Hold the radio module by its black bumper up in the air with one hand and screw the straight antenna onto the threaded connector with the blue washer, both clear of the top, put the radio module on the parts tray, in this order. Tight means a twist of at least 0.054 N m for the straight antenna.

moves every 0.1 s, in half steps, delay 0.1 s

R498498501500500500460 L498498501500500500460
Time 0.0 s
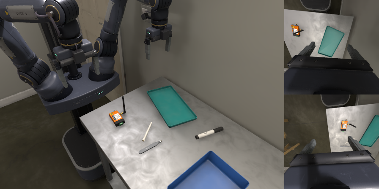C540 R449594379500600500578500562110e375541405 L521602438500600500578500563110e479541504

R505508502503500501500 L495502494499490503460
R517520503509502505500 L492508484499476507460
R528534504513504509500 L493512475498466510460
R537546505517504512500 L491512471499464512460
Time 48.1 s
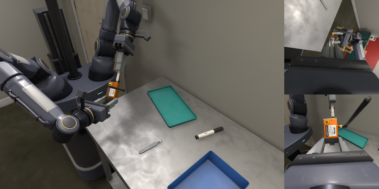C540 R470623385545525586589486458044e386569370 L479602404479570432480429432017e470540517

L499498503525420579500
L498498501525420577500
L498498501525420577500
L498500501526420576500
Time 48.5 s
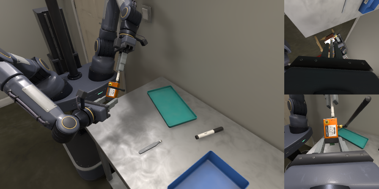C540 R470623385545525586589486458044e386569370 L479602404478570432557453433017e470540517

L499500503526422576500
L499498503525422577500
L499498503525418579500
L498498501525420577500
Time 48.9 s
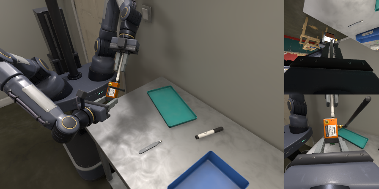C540 R470623385545525586589486458044e386569370 L479602404478570432597508477017e470540517

L498498501525422577500
L499500503525422577500
L499500503527420578500
L498498501525422574500
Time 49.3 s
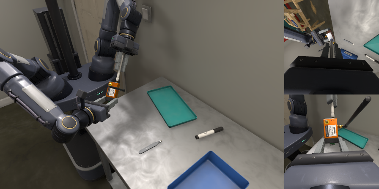C540 R470623385545525586589486458044e386569370 L479602404478570432573558536017e470540517

L498498501525420577500
L498498501525420577500
L499498503525420577500
L498498501525420579500
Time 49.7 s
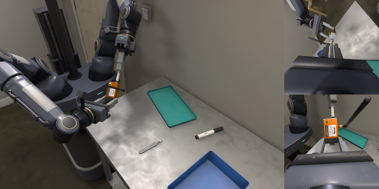C540 R470623385545525586589486458044e386569370 L479602404479570432503570571017e470540517

L499500503525420577500
L499500503525422574500
L497498503525420577500
L498498501525420577500
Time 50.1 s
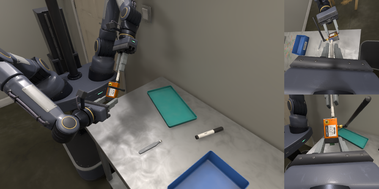C540 R470623385545525586589486458044e386569370 L479602404479570432429537560017e470540517

L498498501525420577500
L498500501525420579500
L498498501525420579500
L499498503521438559500
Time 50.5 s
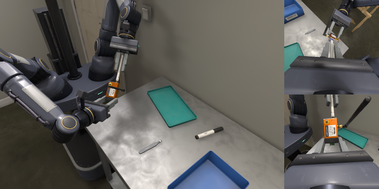C540 R470623385545525586589486458044e386569370 L479602404478570432403480510017e470540517

L499498503511468528500
hold
hold
L498500501498500501500
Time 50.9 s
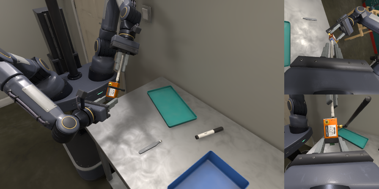C540 R470623385545525586589486458044e386569370 L479602404479571432413455480017e470540517

hold
L499498503500500500500
L499498503500500500483
hold
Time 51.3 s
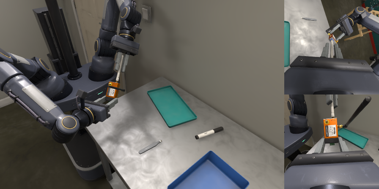C540 R470623385545525586589486458044e386569370 L479602404479570432413455480017e470540517

hold
hold
hold
hold
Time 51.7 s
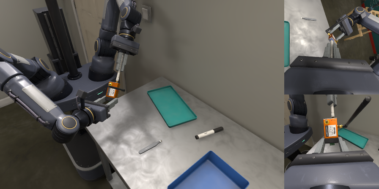C540 R470623385545525586589486458044e386569370 L479602404478570432413454481008e470540517

L498500501496518482500
L498500501486548451500
L499500503477570431500
R499498503 L499500503475578423500
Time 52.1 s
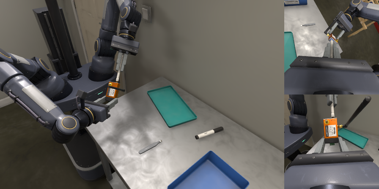C540 R470623385545525586589486457044e386569370 L479602404478570432403474504008e470540517

L499498503475578423500
L498498501475580421500
L498500501475580423500
L498500501475580421500
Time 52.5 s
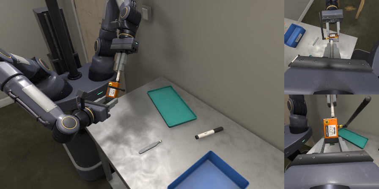C540 R470623385545525586589486457044e386569370 L479602404478570432424532557008e470540517

L499500503475578423500
L499498503475580421500
L501498502475578423500
L500498500475578423500
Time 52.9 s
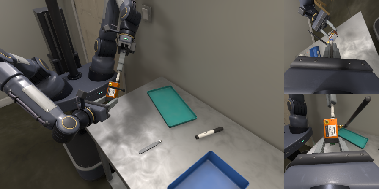C540 R470623385545525586589486457044e386569370 L479602404479570432493569572008e470540517

L498500501475580423500
L499500503475580421500
L499500503475580421500
L499498503475578423500
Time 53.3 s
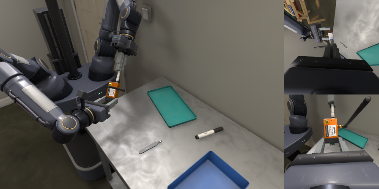C540 R470623385545525586589486457044e386569370 L479602404478569431567562542008e470540517

L498498501475580421500
L498498501475580423500
L498498501475578423500
L499500503475578423500
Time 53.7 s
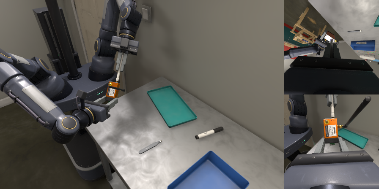C540 R470623385545524586589486457044e386569370 L479602404478570432597515484008e470540517

R499500503497498499500 L499500503475580421500
L499498503475578423500
L499498503476580421500
L498498501475580421500
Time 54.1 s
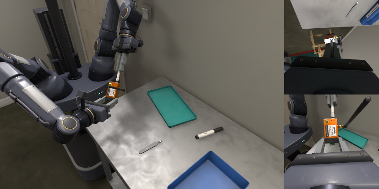C540 R471623385545524586589485458044e386569370 L479602404478570432566459437008e470540517

L498500501475580421500
L499500503475580423500
L499498503475580421500
R496498502 L501498502475580421500
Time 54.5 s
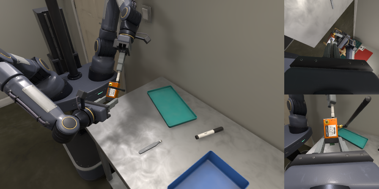C540 R471623385545525586589485457044e386569370 L479602404478570432492429430008e470540517

R496498502 L501498502480564437500
L501498502489532467500
hold
hold
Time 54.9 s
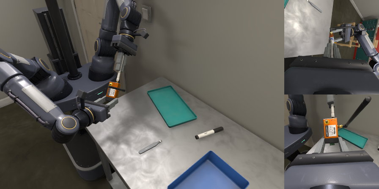C540 R471623385546525586589486457044e386569370 L479602404478570432444434450008e470540517

hold
hold
L501498502502500499516
hold
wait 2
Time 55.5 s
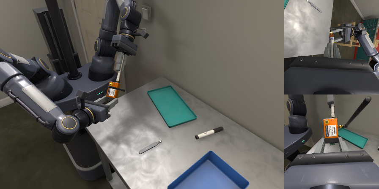C540 R471623385545525586589486457044e386569370 L479602404478570432444434450012e470540517

hold
hold
L500492509501494506500
L505478520505484515500
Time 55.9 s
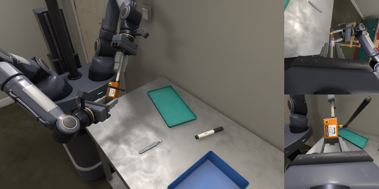C540 R470623385544525586590485458044e386569370 L479602404478571433445434449024e470540517

L509466533508476523500
L513456542509472524500
L513452547507472525500
L515448551508474527500
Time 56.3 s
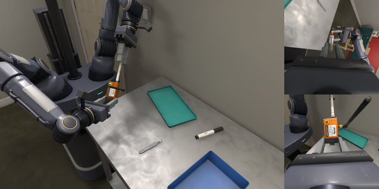C540 R470623385544525586590485458044e386569370 L482594411479570432466430438024e467541523

R509500509502508504500 L511440543507480521500
R525504521502522510500 L508426527
R537506532502532514500 L503416516501498502500
R541506532501536517500 L501414513
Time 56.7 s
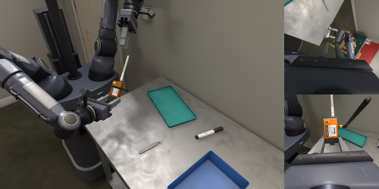C540 R474624388552527581585490449044e386567371 L484580419479570432482429432024e463542529

R541506532501536517500 L501420511
R541506532501536517500 L502428508
R540506530501536517500 L501442506
R540506530501536517500 L498454505
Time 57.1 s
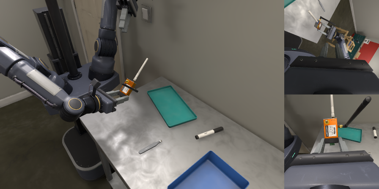C540 R483626395567534566570501428044e385560377 L485564421478570432482429432024e463542529

R538508531501534517500 L498470505
R537506532501536517500 L499486503
R537506533500536515500
R537506532500536515500 L498498501
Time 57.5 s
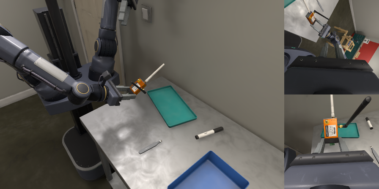C540 R492628401577543547548509413044e386555384 L485559421478570432482429432024e464542528

R536508530501534517500
R536508530501536517500
R537506532501536517500
R534506531500534515500
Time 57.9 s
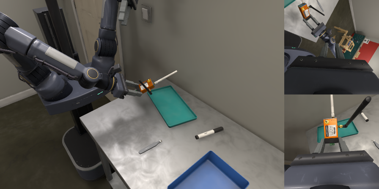C540 R500630408581552527522514404044e390552389 L485559421478570432482429432024e464542528

R534508531500536515500e536508506
R534508531501536517500e541514503
R536504530500536515500
R532508531501534517500
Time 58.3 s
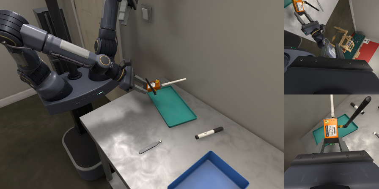C540 R508632414578562506495517402044e397552392 L485559421478570432482429432024e464542528

R534506531500536515500
R531508530501536517500
R531510530501534517500
R530510532501534517500
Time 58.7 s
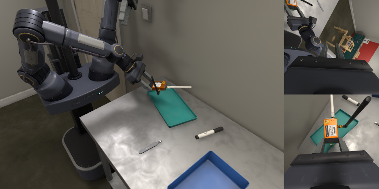C540 R515634420569572488467515407044e409554400 L485559421478570432482429432024e464542528

R530512532500536515500
R530512530500536515500
R529514533500536515500
R528516531500534515500
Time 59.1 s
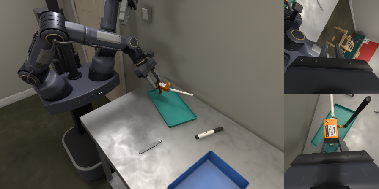C540 R522637427554580472443510419044e423560411 L485559422478570432482429432024e464542528

R529524533500534515500
R529532533500536515500
R522544529500530513500
R513558518500518509500
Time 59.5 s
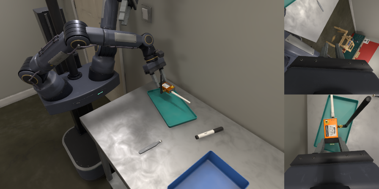C540 R528644434535585461423502436044e437571424 L485559422478570432482429432024e464542528

R506564508502510504500
R501554502
R498538501499500498500
R496526500
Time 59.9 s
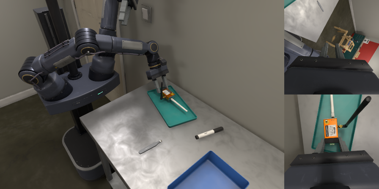C540 R530656436530587460419500441044e444581429 L485559421478570432482429432024e464542528

R498518501
R497512499
R497506499
hold
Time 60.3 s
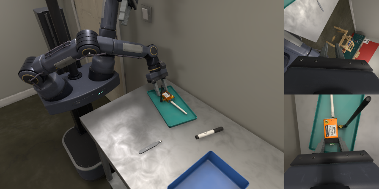C540 R530660436530586459419500441044e445582429 L485559421478570432482429432024e464542528

hold
hold
hold
L495498498
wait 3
